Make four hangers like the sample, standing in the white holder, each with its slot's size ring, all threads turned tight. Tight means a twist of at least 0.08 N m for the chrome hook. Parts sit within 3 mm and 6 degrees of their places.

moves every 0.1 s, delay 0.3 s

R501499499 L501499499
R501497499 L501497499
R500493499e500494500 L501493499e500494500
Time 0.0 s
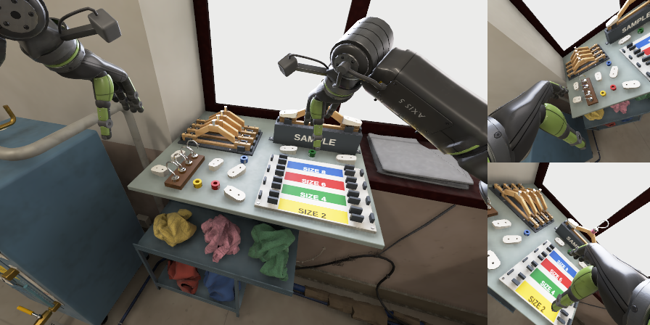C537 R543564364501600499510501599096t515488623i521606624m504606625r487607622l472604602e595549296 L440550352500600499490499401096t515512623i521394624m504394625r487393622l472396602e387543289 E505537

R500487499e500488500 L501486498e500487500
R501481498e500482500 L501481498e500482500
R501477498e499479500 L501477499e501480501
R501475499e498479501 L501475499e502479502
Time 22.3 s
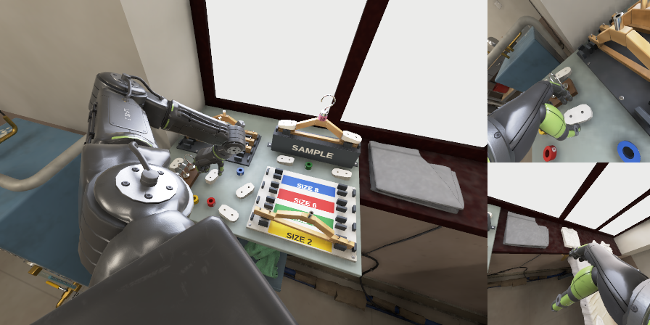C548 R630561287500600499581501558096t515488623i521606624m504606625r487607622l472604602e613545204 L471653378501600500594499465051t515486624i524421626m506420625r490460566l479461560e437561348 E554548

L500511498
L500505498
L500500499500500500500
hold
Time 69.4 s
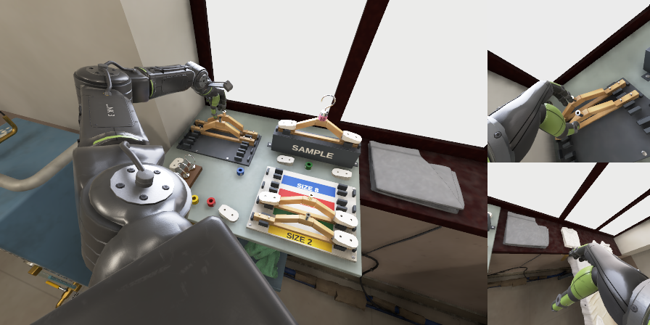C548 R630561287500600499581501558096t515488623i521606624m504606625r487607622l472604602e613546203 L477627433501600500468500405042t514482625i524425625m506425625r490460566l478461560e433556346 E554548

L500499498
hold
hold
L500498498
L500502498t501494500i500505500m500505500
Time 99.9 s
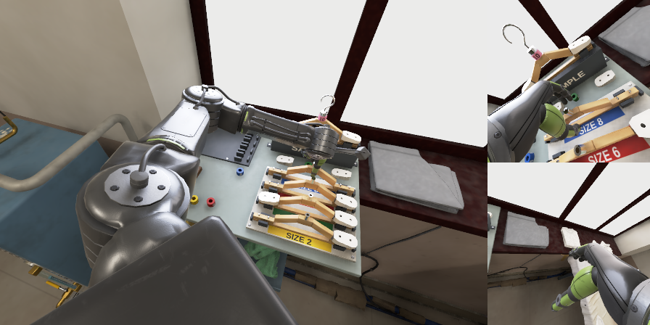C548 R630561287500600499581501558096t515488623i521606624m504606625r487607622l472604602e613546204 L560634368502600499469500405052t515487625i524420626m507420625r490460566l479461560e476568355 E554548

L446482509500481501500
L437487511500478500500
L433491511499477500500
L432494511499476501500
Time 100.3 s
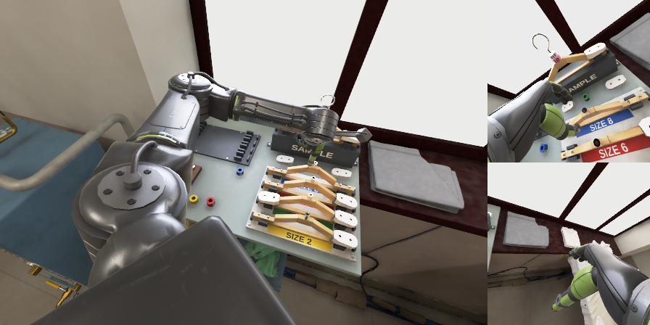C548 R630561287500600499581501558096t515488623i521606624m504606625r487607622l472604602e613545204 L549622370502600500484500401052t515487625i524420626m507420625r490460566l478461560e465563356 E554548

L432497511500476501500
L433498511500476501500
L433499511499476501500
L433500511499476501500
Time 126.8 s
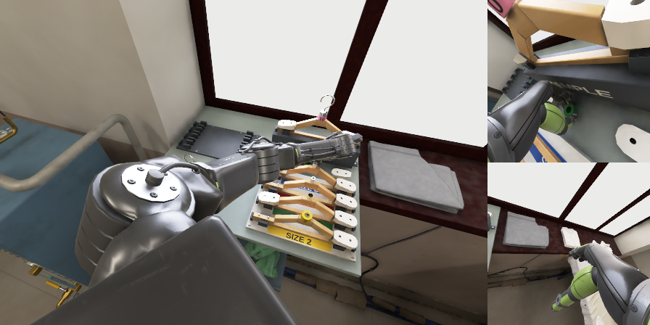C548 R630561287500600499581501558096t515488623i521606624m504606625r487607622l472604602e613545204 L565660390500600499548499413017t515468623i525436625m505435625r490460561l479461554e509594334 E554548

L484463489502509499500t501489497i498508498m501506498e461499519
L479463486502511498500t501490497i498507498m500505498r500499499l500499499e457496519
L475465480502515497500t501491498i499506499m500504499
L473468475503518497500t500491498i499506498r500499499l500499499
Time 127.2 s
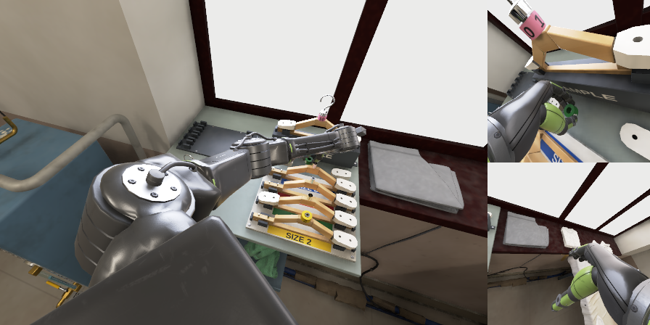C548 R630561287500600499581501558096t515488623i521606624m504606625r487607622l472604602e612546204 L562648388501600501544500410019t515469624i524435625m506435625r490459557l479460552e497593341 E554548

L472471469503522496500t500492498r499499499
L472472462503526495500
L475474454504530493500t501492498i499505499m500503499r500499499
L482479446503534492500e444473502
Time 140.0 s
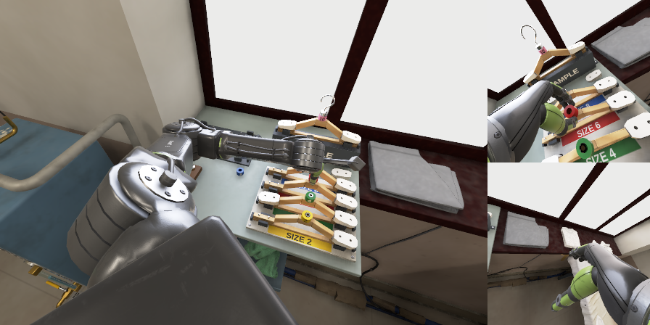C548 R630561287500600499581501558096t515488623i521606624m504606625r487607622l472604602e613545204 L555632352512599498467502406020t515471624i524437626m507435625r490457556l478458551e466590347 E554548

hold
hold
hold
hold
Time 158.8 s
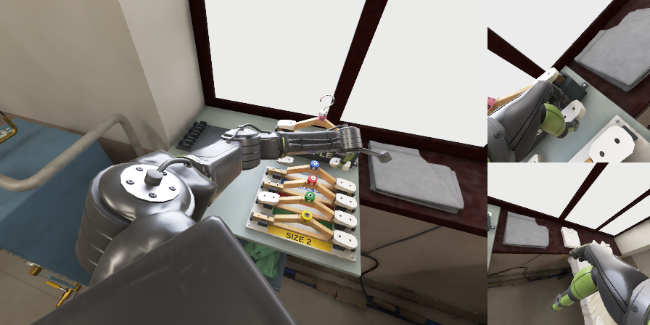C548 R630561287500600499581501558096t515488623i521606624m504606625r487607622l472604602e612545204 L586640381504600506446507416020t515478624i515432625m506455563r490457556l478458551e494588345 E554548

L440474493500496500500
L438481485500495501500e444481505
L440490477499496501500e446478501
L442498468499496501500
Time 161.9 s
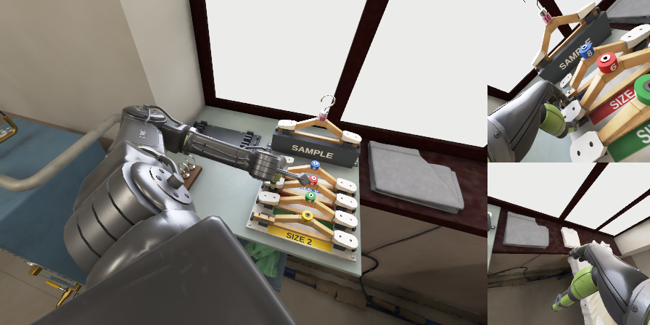C548 R630561287500600499581501558096t515488623i521606624m504606625r487607622l472604602e613545204 L528648362502600505459506409020t515478624i515432625m506455563r490457556l478458551e444579347 E554548

hold
Lt500495499i500504499
L500499499t499500500i500500501
Lt499502500i500498500
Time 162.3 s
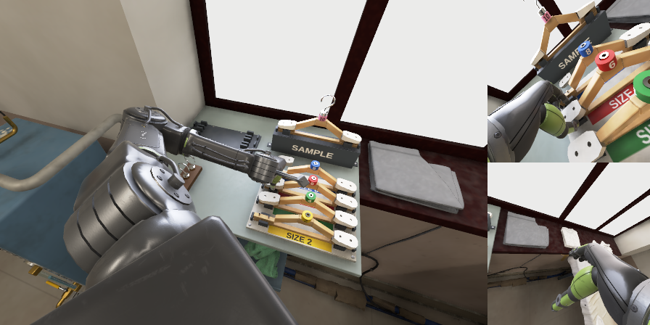C548 R630561287500600499581501558096t515488623i521606624m504606625r487607622l472604602e613545204 L528649362503600506459507409020t516478624i515432625m506455563r490457556l478458551e443579347 E554548

L500497499t500504500i501496500
L500485499t500508500i500491499m500501503r500501502l500501501
L500471501t500506500m500501506r500500504l500500503
L504467509500502500500t500502500m500500506r500501504l500501504
L509472519500503500500m500500506r501503504l501503504
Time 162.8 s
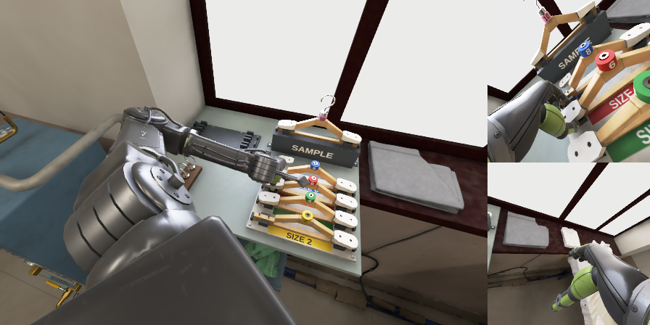C548 R630561287500600499581501558096t515488623i521606624m504606625r487607622l472604602e613545204 L528648362503600506459507409025t515481624i516428626m506455563r490457556l478458551e443578347 E554548

L516486534500505500500m500500505r500503504l501502505e509496505
L521502547501507500500m500500504r500501505e516504505
L522515550501507499500
L520523545501506499500l500500501
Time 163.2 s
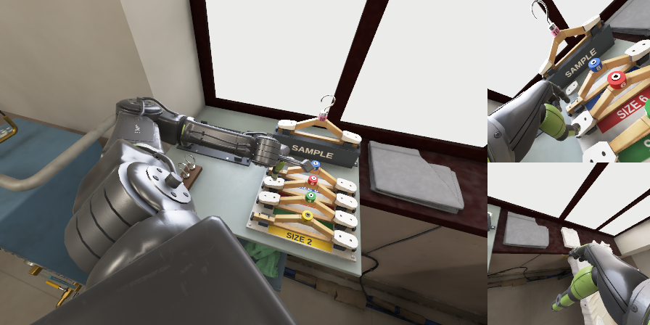C548 R630561287500600499581501558096t515488623i521606624m504606625r487607622l472604602e613546204 L532636369504600506456507411032t515485624i515421625m506456571r490460561l478461556e444574349 E554548

L515525535501505500500m500500501
L511524525501504500500
L507519514
L503513506501501499500
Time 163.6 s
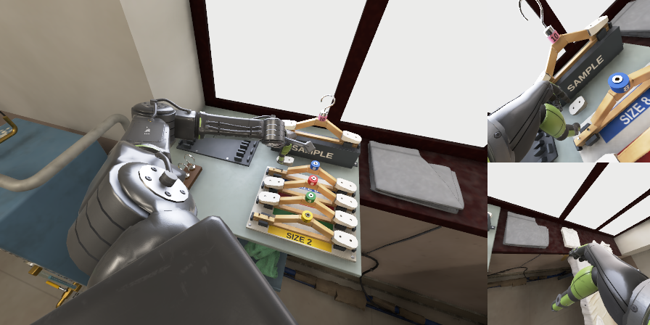C548 R630561287500600499581501558096t515488623i521606624m504606625r487607622l472604602e613546203 L541644389505600506447507415031t515485624i515421625m506456574r490460566l478461559e453580349 E554548

L501507501
L500502499
hold
hold
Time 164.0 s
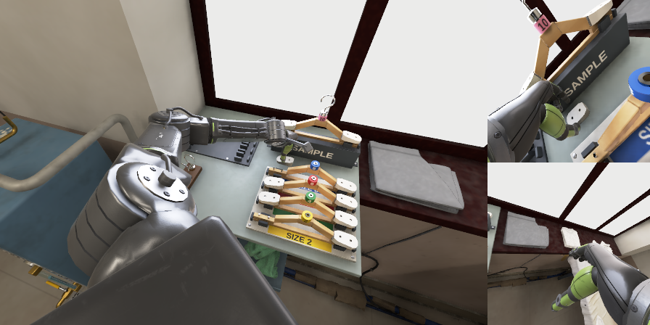C548 R630561287500600499581501558096t515488623i521606624m504606625r487607622l472604602e613546203 L544652396505600506445508417031t515485624i515421625m506456574r490460566l478461559e457583349 E554548

L500507500
L500515502
L500516501
L500512499
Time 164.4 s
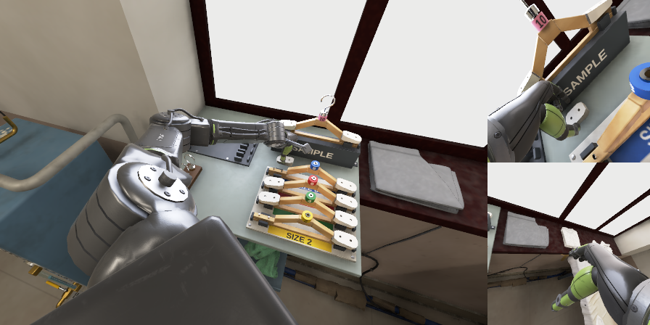C548 R630561287500600499581501558096t515488623i521606624m504606625r487607622l472604602e613546204 L544652396505600506445508417031t515485624i515421625m506456574r490460566l478461559e458584349 E554548

L500506499
hold
hold
L500499498t500494500i500506500
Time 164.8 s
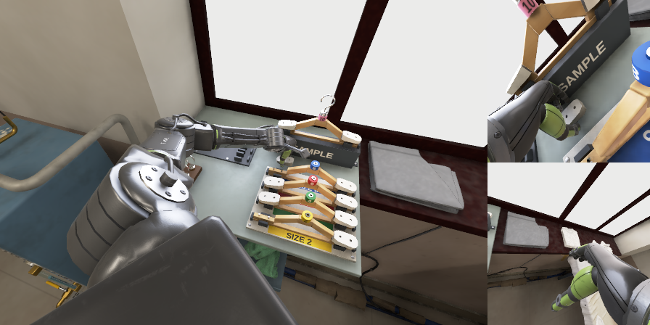C548 R630561287500600499581501558096t515488623i521606624m504606625r487607622l472604602e613545203 L544659396505600506445508417031t515485624i515421625m506456574r490460566l478461559e459587348 E554548

Lt500496500i500504500
L501499499500501500500t501482497i502517497m500500498r500500498l501500499
L500499499t500496500i500504500m500501500r500500501l501500501
Lt499503501i499499501m500500501r500500501
Lt501487497i501514497m500500499r500500499l500500499
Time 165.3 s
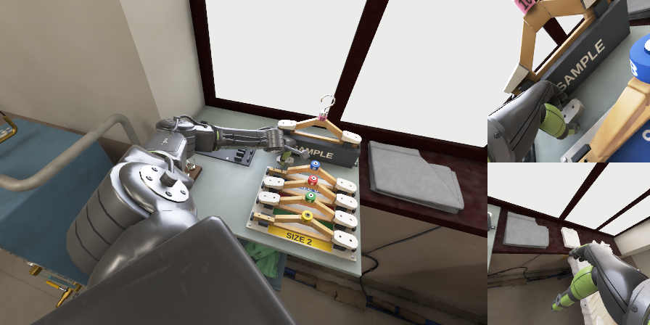C548 R630561287500600499581501558096t515488623i521606624m504606625r487607622l472604602e613545204 L544660396505600506445508417025t515481624i515426625m506456574r490460566l478461559e460587348 E554548

Lt503468490i504531489m500500497r500500497l500500497
Lt505458482i507539481
Lt504462484i506536484m500500497r500500497l501499497
Lt503464486i506534486m500500497r500500497
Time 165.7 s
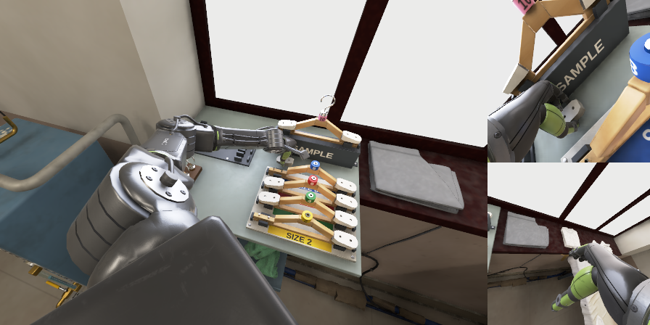C548 R630561287500600499581501558096t515488623i521606624m504606625r487607622l472604602e613545204 L544660396505600506444508418018t515477624i515431625m506456573r490460565l479461559e460587348 E554548

L500496498t503470490i505529490m500500497l501499498
L499486497t503477493i502523493m500500497r500500497l500500498
L497474495500499500500t504481495i498519494m500500497l500500498
L492463485500497500500t506484496i495516495m500500497r500499497l500500498
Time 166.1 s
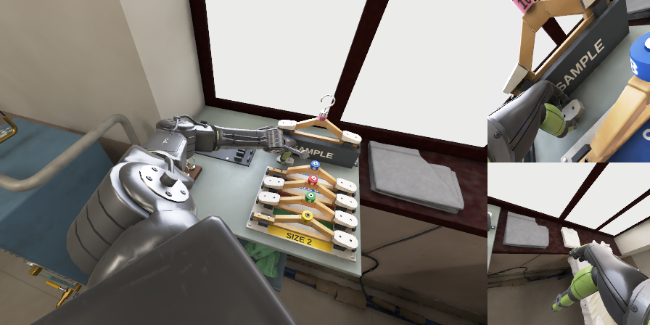C548 R630561287500600499581501558096t515488623i521606624m504606625r487607622l472604602e613545204 L544660396505600506444508418016t514475624i517431625m506457569r490460561l479460555e460587348 E554548

L487459473499495500500t505486497i499514497m500500497l500499498
L483464468499493501500t503486497i501512497m500499498e479479502
L483473467499493501500t501488498i502511498m500499498r500499499l500499499
L485488471499494500500i502510498m500499499l500499499
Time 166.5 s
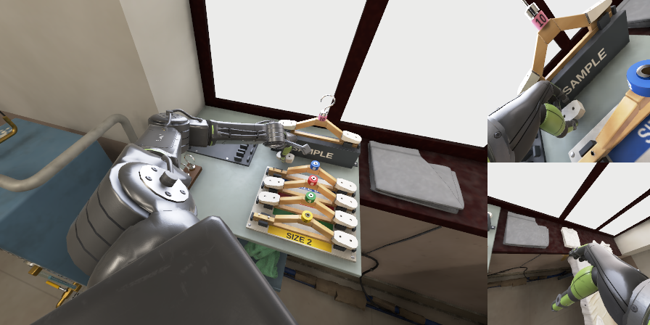C548 R630561287500600499581501558096t515488623i521606624m504606625r487607622l472604602e613545203 L542648392505600506447508416018t516477624i515431625m507457565r490459558l479460553e452580349 E554548

L488500477499495500500t500489498r499499499
L493508486r499499499
L497510493499499501500t500490498i501509498
L499507497r500499499
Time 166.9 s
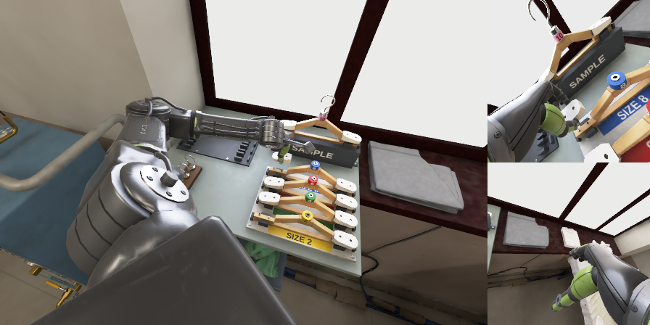C548 R630561287500600499581501558096t515488623i521606624m504606625r487607622l472604602e613546204 L535639380504600506455507411019t516477625i515431625m506455563r490458557l478458551e446575349 E554548

hold
hold
hold
L500501499500501500500
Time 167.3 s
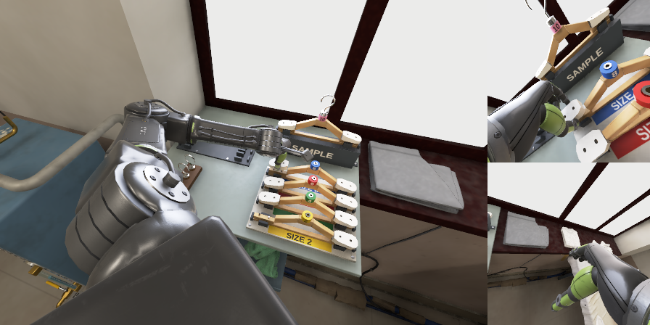C548 R630561287500600499581501558096t515488623i521606624m504606625r487607622l472604602e613546204 L533643377503600505457506410019t516477625i515430625m506455563r490457556l478458551e446577348 E554548

L501505499
L500507498
L499507499
L499508499
L500507499
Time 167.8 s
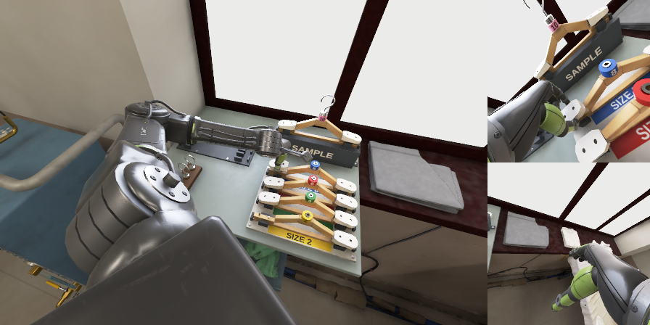C548 R630561287500600499581501558096t515488623i521606624m504606625r487607622l472604602e613546204 L534645377504600504456505411019t516477625i515430625m506455563r490457556l478458551e446578348 E554548

L500505499t499491498
L500503498
L500501498
hold
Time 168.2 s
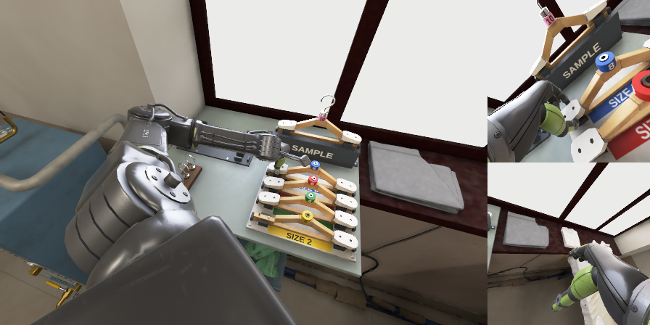C548 R630561287500600499581501558096t515488623i521606624m504606625r487607622l472604602e613546204 L534648377503600504456505410019t516477625i515430625m506455563r490457556l478458551e447579348 E554548

hold
Lt501493499i501506499
Lt500498500i500502500
Lt500501500i500499500
L500497499t500503500i500497500
L499486499t500505500i500495500
L498471499t500506500i500494500m500501505r500502504l500502504
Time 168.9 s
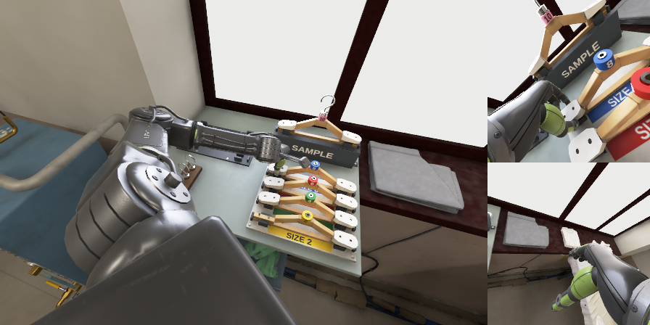C548 R630561287500600499581501558096t515488623i521606624m504606625r487607622l472604602e613546204 L534649377503600504456505410020t514478625i515430626m506455563r490457556l478458551e447579348 E554548

L494456501499500500500t500504500i500496500m500502507r500501504l500501503
L488446503499500501500t500501500m500501507r500502507l501502506
L484445504498500502500t501500500m500500506l501500503
L483450505497500502500r500500504l500500503
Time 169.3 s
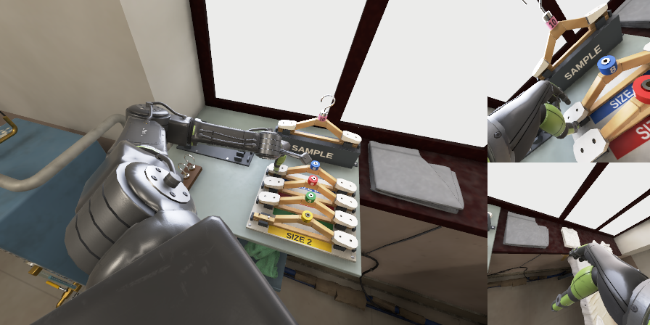C548 R630561287500600499581501558096t515488623i521606624m504606625r487607622l472604602e613546204 L533641377503600504456505410028t514483625i515424626m507456566r490459558l478459553e444574348 E554548

L484459504r500500502l500500502
L486468503498500501500m500500501r500500502
L490478503m500500501r500500502
L493489502499500501500l501500501
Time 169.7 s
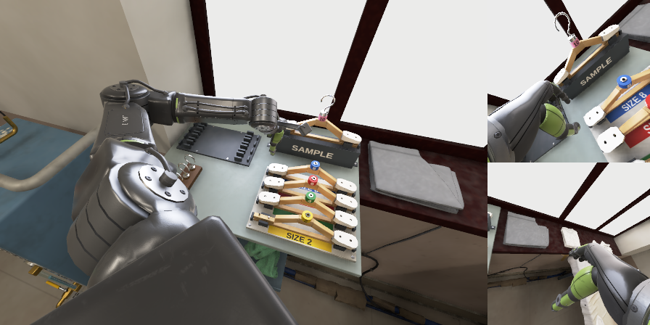C548 R630561287500600499581501558096t515488623i521606624m504606625r487607622l472604602e613546204 L526619380501600501456502410029t515484625i515423626m506457573r490459564l478460557e437562348 E554548

L496495501
Ll500501501
hold
hold
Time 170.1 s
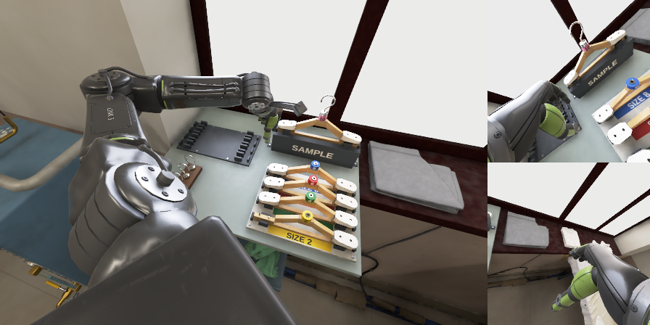C548 R630561287500600499581501558096t515488623i521606624m504606625r487607622l472604602e613546204 L522611381500600499456499410029t515484625i515423626m506457574r490460566l479460559e435558347 E554548

hold
hold
L499499498
hold
hold
L500498498
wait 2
B505497499
B513491498
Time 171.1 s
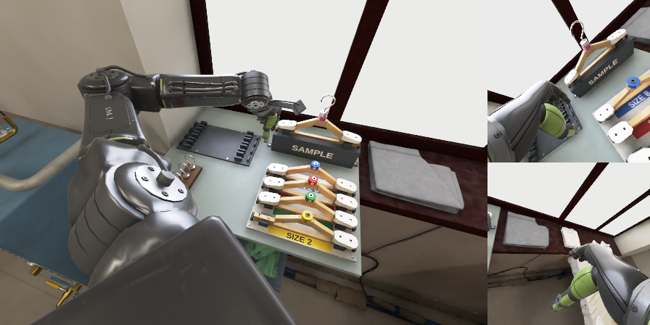C548 R630561287500600499581501558096t515488623i521606624m504606625r487607622l472604602e613546204 L522611381500600499456499410029t515484625i515423626m506457574r490460566l478461560e435558347 E554548

B522485496
B530479495
B539474493
B545470492
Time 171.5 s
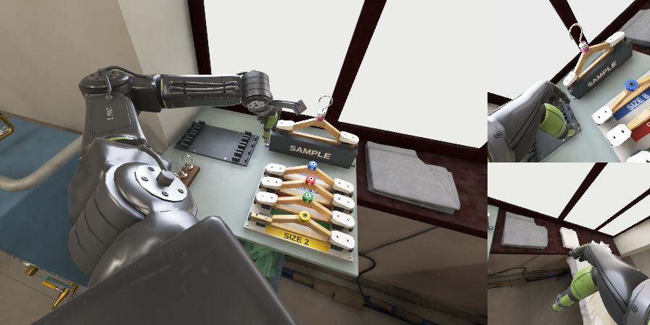C548 R631560287501600499581500558096t515488623i521606624m504606625r487607622l472604602e616546203 L523611381501600499456500410029t515484625i515423626m506457574r490460566l478461560e437559347 E554548

B549467492
B551465492
B553464491
B553464490
